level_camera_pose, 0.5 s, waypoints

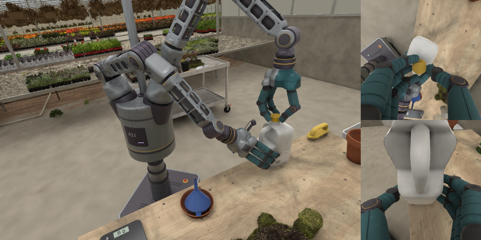R 363 702 849, 76 62 22, 28 -1 -96, 109, tips 0 -70 232, 37 68 235, 0 67 235, -37 64 235. L 414 497 859, 0 100 -2, 62 -1 -79, 40, tips 0 30 232, 37 -17 231, 0 -39 235, -37 -17 232. Camera 784, -5 49 87, 100 10 0
R591676462576562522528499404109t500500500i500500500m500500500r500500500 L603624465500600498562499421040t500500500i500500500m500500500r500500500

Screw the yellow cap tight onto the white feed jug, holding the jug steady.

R591676463576561522528499404095t500517498i500489499m500487499r500488499 L603625465500600499561499421026t500487496i500501499m500521493
